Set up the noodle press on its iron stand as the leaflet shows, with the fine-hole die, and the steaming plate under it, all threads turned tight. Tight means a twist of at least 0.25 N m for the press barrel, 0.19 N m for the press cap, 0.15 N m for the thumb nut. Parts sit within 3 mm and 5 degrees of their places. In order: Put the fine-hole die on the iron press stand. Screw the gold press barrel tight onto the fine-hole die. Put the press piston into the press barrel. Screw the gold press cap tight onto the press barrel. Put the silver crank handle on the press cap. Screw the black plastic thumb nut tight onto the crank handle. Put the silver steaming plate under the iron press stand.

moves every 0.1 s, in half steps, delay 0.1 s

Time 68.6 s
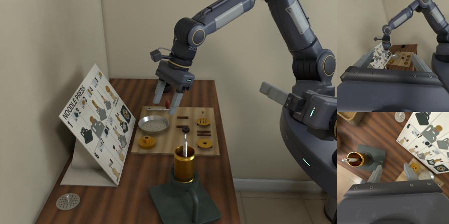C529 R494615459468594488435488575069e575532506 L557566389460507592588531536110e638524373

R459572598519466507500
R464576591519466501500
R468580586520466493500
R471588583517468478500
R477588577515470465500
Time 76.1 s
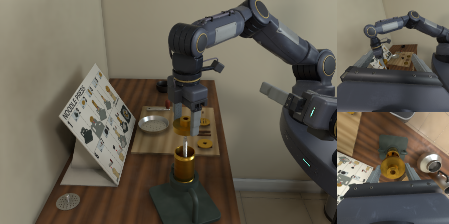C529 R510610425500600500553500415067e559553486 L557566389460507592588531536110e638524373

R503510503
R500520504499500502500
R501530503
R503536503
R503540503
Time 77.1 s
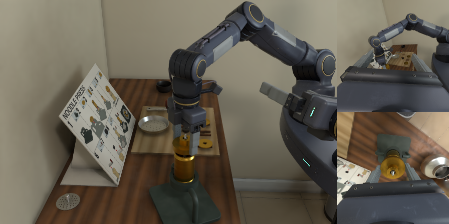C529 R510626425500600500553500415067e556557488 L557566389460507592588531536110e638524373

R502508501
R501506503
hold
hold
R501498503500528500500
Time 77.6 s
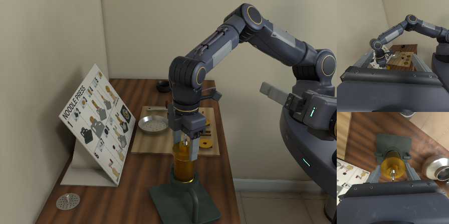C529 R510630425500600500553500415067e555558488 L557566389460507592588531536110e638524373

R503498503500558500500
R503498503500584500500
R503498503500602500500
R503498503500610500500
R503498503500610500500
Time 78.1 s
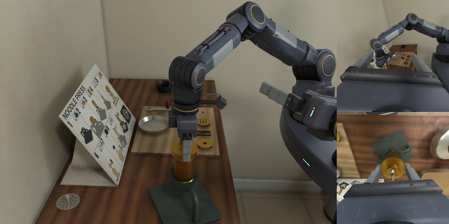C529 R510630425500600500495500400067e557556487 L557566389460507592588531536110e638524373

R501500503500612500500
R501500503500612500500
R501500503500612500500
R501500503500612500500
R501500503500612500500
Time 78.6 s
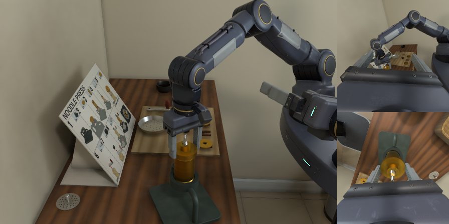C529 R510630425500600500411500454067e560553483 L557566389460507592588531536110e638524373

R501500503500610500500
R501500503500612500500
R501500503500612500500
R501500503500614500500
R501500503500610500500
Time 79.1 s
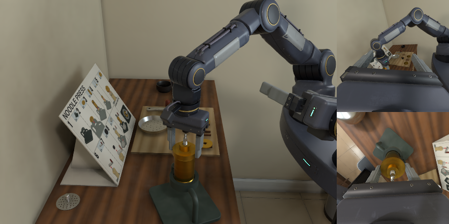C529 R510630425500600500417500555067e564551479 L557566389460507592588531536110e638524373

R501500503500610500500
R501500503500610500500
R501500503500612500500
R501500503500612500500
R501500503499612502500
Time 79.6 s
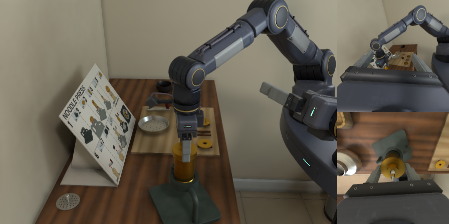C529 R510630425500600500517500599067e569549473 L557566389460507592588531536110e638524373

R501500503499614502500
R501500503500612500500
R501500503500610500500
R501500503499612502500
R501500503499610502500
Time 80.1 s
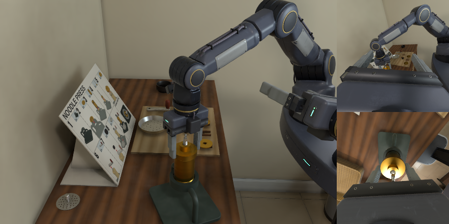C529 R510630425500600500591500542067e572549468 L557566389460507592588531536110e638524373

R503500503499612502500
R503500503499606502500
R501500503500592500500
R501498503500572500500
R501498503500542500500
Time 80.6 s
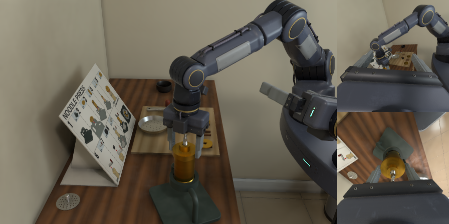C529 R510630425500600500585500448067e576550463 L557566389460507592588531536110e638524373

hold
hold
R501500503500500500513
hold
hold
hold
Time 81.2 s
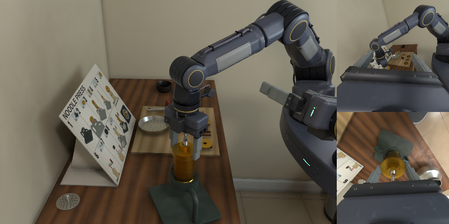C529 R510630425500600500574500433067e577551462 L557566389460507592588531536110e638524373

hold
hold
R503498503500494500500
R503498503500470500500
R501498503500442500500
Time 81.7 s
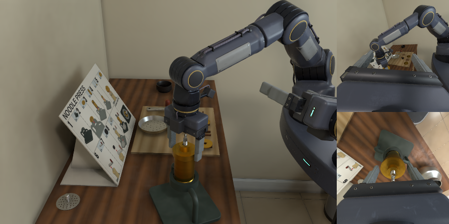C529 R510630425500600500575500434080e577551462 L557566389460507592588531536110e638524373

R501498503500416500500
R501498503499398502500
R504498501500388500500
R503498503500388500500
R501498503500386500500
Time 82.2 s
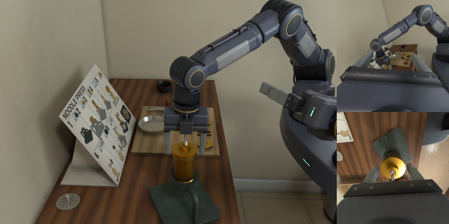C529 R510630425499600500600501509080e574549466 L557566389460507592588531536110e638524373

R501498503500386500500
R502498501500388500500
R501498503500388500500
R503498503500386500500
R503500503500388500500
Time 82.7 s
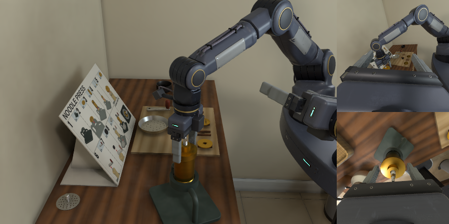C529 R510630425499600500530500596080e569549473 L557566389460507592588531536110e638524373

R501500503500386500500
R502498501500384500500
R503498503500386500500
R503498503502386501500
R501498503502388501500
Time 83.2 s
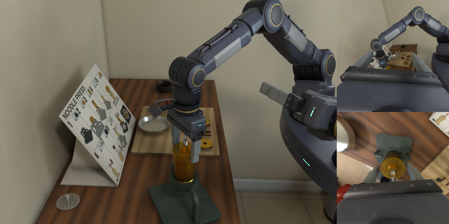C529 R511630425500600499438500578080e565550478 L557566389460507592588531536110e638524373

R502498501500386500500
R501498503500386500500
R503498503500386500500
R503500503500386500500
R501500503500386500500
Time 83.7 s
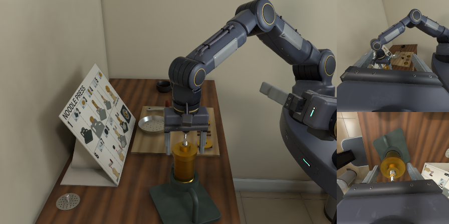C529 R511630425500600500401500483080e561552482 L557566389460507592588531536110e638524373

R502498501500386500500
R501498503500388500500
R503500503500386500500
R501500503500388500500
R502498501500390500500
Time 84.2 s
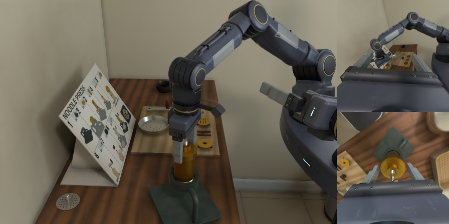C529 R510630425500600500469500405080e558556486 L557566389460507592588531536110e638524373

R501498503500390500500
R501498503500406500500
R504498501500426500480
R504498501500458500500
hold
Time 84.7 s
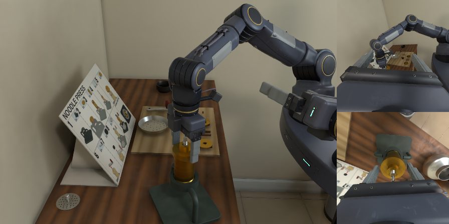C529 R510630425500600501556501417080e555558488 L557566389460507592588531536110e638524373

R501498503
hold
hold
R501498503497504501500
R501498503497528501490
R501498503500558500500
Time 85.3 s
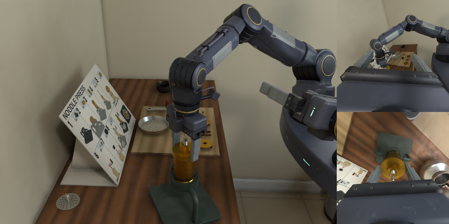C529 R511630425499600500560501420068e555558488 L557566389460507592588531536110e638524373

R501498503500586500500e503498493
R501498503500606500500
R501498503500612500500
R501498503499612502500
R501498503499614502500
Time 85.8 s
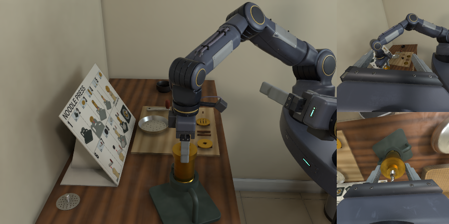C529 R511630425500600501484501401068e557556486 L557566389460507592588531536110e638524373

R501498503498612499500
R501498503497614501500
R501498503499614502500
R501498503499614502500
R501500503499612502500
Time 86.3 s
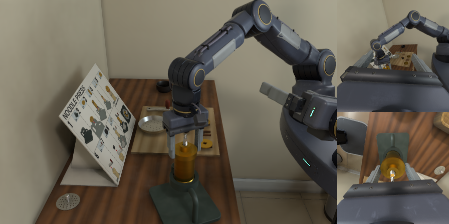C529 R511630425501600500405501468068e560553483 L557566389460507592588531536110e638524373

R503500503499612502500
R503498503499614502500
R503498503502614501500
R503498503502614501500
R503498503500614500500
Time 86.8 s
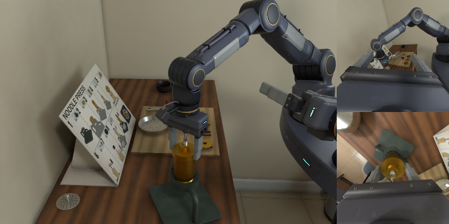C529 R510631425500600499427501568068e564551478 L557566389460507592588531536110e638524373

R503500503500612500500
R503500503500612500500
R503498503500612500500
R503498503500612500500
R503498503500614500500
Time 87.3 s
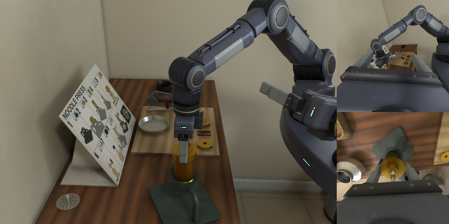C529 R510631425500600499524501597068e568549473 L557566389460507592588531536110e638524373

R503500503500614500500
R503500503500612500500
R501500503500614500500
R501500503500614500500
R501500503500612500500
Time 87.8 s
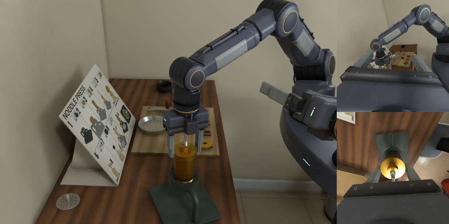C529 R510631425500600500597501524068e573549468 L557566389460507592588531536110e638524373

R501500503500608500500
R501498503500594500500
R501498503500574500500
R501498503500540500500
hold
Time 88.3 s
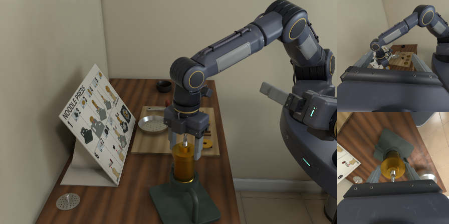C529 R511631425499600500578501438068e576550463 L557566389460507592588531536110e638524373

hold
R501498503500500500512
hold
hold
hold
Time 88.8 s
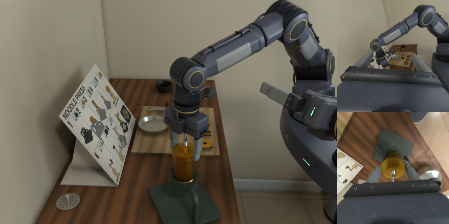C529 R510631425499600500574501433076e576550462 L557566389460507592588531536110e638524373

R503500503500496500500
R504500501500472500500
R502498501500446500500
R501498503500420500500
R503498503500400500500
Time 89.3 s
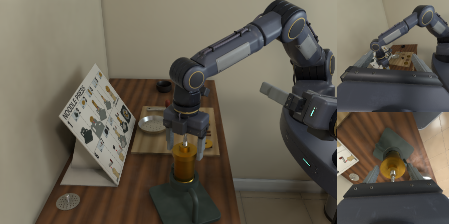C529 R510631425499600500590501457080e576550463 L557566389460507592588531536110e638524373

R503498503500392500500
R501498503500394500500
R501498503500392500500
R501498503500394500500
R502498501500392500500
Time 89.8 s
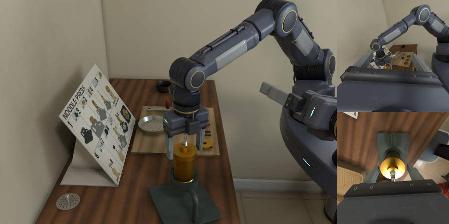C529 R510631425499600500584501554080e572549469 L557566389460507592588531536110e638524373

R502498501500394500500
R503498503500392500500
R503498503500392500500
R501498503500392500500
R501498503500394500500
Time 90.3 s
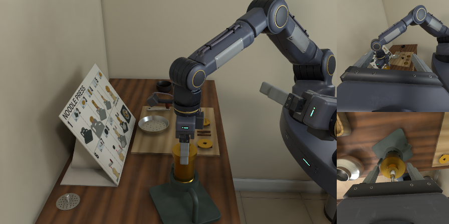C529 R511631425500600500497500600080e568549474 L557566389460507592588531536110e638524373

R501500503500412500500
R503498503500430500481
R503498503500462500500
R502498501500488500500
hold
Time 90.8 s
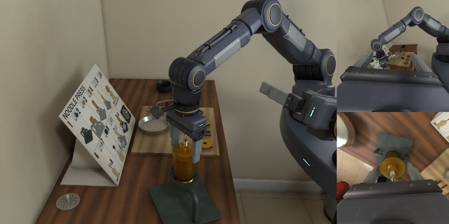C529 R511631425500600500440500580074e565550478 L557566389460507592588531536110e638524373

hold
hold
R501498503500506500500
R501498503500530500490
R501498503500558500500
R501498503500584500500
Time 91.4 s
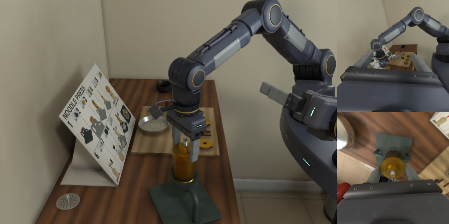C529 R510631425500600500447500585067e565550477 L557566389460507592588531536110e638524373

R501498503499602502500
R501498503499596502500
R501498503500576500500
R503500503500546500500
R504500501500520500500
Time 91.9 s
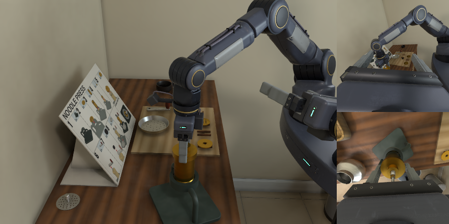C529 R510631425500600500521500598067e568549473 L557566389460507592588531536110e638524373

hold
hold
hold
hold
R501498503500524500500
R501498503500546500500
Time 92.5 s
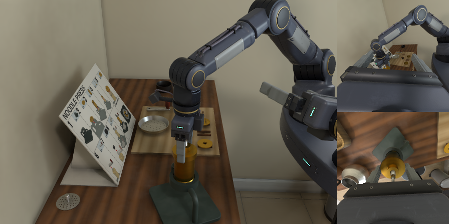C529 R510631425500600500531500595067e569549473 L557566389460507592588531536110e638524373

R503498503500554500500
R503498503500554500500
R501498503500536500500
hold
hold
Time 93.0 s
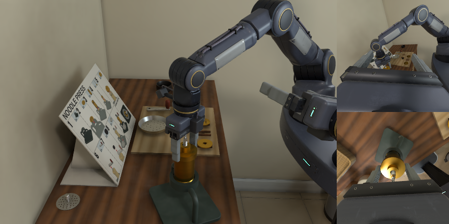C529 R510631425500600500563500578067e570549471 L557566389460507592588531536110e638524373

hold
R501498503499506502513
hold
hold
hold
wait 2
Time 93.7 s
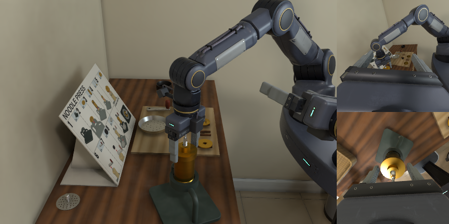C529 R510631425499600500565501576080e570549471 L557566389460507592588531536110e638524373

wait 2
R504480501
R502458505
R496434518497496503500
R485420535495494509461
R472428564490492520500
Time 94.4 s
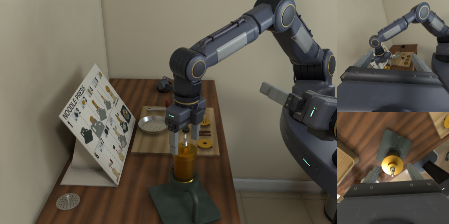C529 R510623426498600499564502577080e572546473 L557566389460507592588531536110e638524373

R460448590486490531500
R456468605485488533500
R457480614489486530500
R463492614499486519500
R466500618509486510500
